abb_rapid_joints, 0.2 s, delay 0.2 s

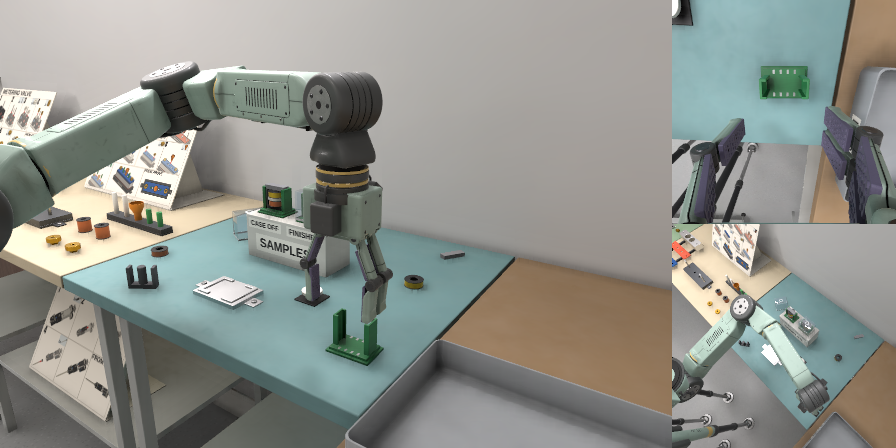R joints -4 108 84 106 71 90 -106, 516 -373 97, 0 0 -100, 5 -100 0, 80. Torso joints 616. Base. Camera 33 -707 397, 77 55 -32, 58 -81 0
MoveAbsJ [-3.5,108.1,84.2,106.1,70.9,90.1,-106.3], vmax, fine, tool0;
g_MoveTo 79.9;
Set_torso [615.6];
Set_base [0.0,0.0,0.0];

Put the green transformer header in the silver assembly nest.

MoveAbsJ [-4.4,107.1,85.6,102.9,72.2,90.2,-101.9], vmax, fine, tool0;
